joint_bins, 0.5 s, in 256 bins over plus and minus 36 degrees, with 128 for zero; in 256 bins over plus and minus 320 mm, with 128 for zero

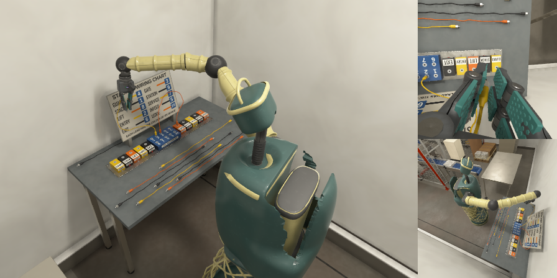R joints 123 23 55 65 -42 -83 58, 902 -120 1278, -8 20 -98, 47 87 14, 14. Torso joints 725. Base. Camera -263 829 2212, 42 -65 -63, -83 -55 1

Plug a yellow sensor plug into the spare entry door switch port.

150 140 103 173 48 195 103 0 128 128 128 128
